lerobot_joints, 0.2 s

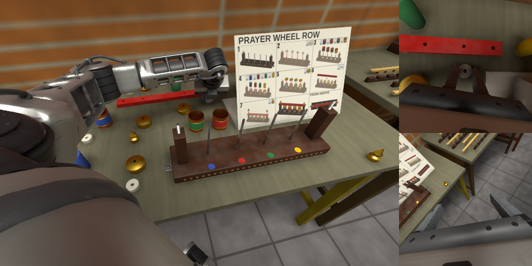R joints 87 93 -59 130 -95 72 32, 412 -338 1019, 70 10 -71, 15 -99 0, 110. L joints 63 51 -68 88 -136 83 77, 562 365 781, 38 32 -87, 65 -76 0, 29. Torso joints 296. Base. Head 38 47. Camera 103 50 1169, 54 43 -73, 62 -78 0
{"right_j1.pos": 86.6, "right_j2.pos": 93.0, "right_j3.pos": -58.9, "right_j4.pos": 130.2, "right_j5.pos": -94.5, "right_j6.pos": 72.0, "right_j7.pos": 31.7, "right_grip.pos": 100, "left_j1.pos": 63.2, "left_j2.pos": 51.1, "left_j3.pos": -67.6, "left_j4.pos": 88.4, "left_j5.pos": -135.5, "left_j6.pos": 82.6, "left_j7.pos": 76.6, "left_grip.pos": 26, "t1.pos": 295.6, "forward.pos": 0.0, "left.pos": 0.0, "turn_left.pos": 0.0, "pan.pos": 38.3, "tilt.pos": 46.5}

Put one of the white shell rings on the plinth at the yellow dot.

{"right_j1.pos": 86.6, "right_j2.pos": 93.0, "right_j3.pos": -58.9, "right_j4.pos": 130.3, "right_j5.pos": -94.5, "right_j6.pos": 72.0, "right_j7.pos": 31.8, "right_grip.pos": 100, "left_j1.pos": 64.5, "left_j2.pos": 53.4, "left_j3.pos": -66.4, "left_j4.pos": 92.3, "left_j5.pos": -134.0, "left_j6.pos": 85.6, "left_j7.pos": 76.6, "left_grip.pos": 21, "t1.pos": 295.6, "forward.pos": 0.0, "left.pos": 0.0, "turn_left.pos": 0.0, "pan.pos": 38.3, "tilt.pos": 46.5}
